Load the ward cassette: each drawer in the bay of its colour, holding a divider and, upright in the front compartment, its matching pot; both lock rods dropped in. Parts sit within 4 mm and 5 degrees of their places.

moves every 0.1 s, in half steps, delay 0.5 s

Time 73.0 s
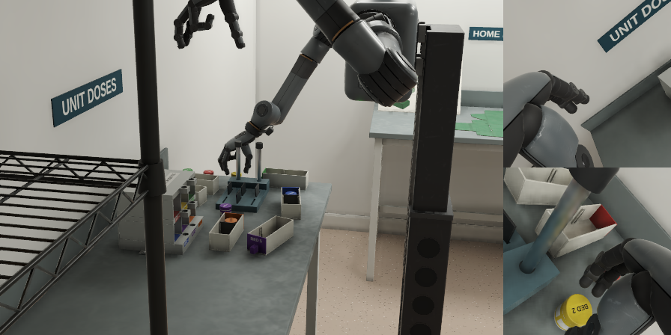C518 R486677790500600500401500484048t517515624i526579625m506579624r487540566e563562817 L479540591499600500598501480096t517513622i529394623m506393625r487460567e565555568

Rt500504500i500497500m500498500
Rt500506500i500495500m500495500
hold
Rt500505500i500495500m500495500
Rt500504500i499495500m500495500
Rt500504500i500495500
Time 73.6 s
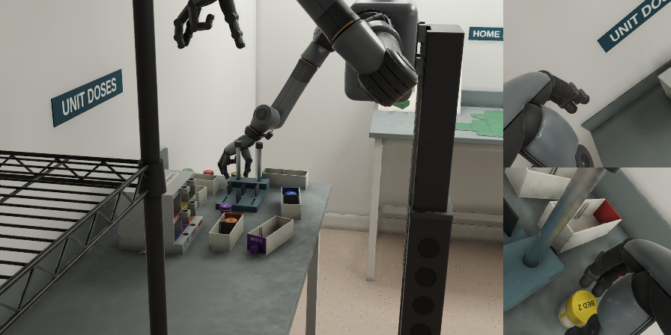C518 R486680790500600501401501484048t517515624i526579625m506579624r487540566e563565816 L479540591499600500598501480096t517513622i529394623m506393625r487460567e565555568

Rt500504500i499495500m500496500
Rt500499500i500499500m500496500
Rm500495500
Rt501504499i500497499m500500499
Rt501510498i500495499m500500499r500500499
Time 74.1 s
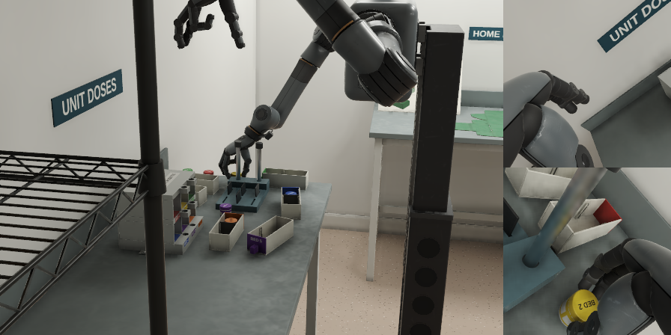C518 R486680790500600501401501484034t517522624i526572625m506572624r487540566e563566816 L479540591499600500598501480096t517513622i529394623m506393625r487460567e565555568

Rr500500497
R500496500m500498500
R500482500i500495499r500500497
R496466499500502500500m500497499r500500497
R481450500500508500500t501508499e462436500
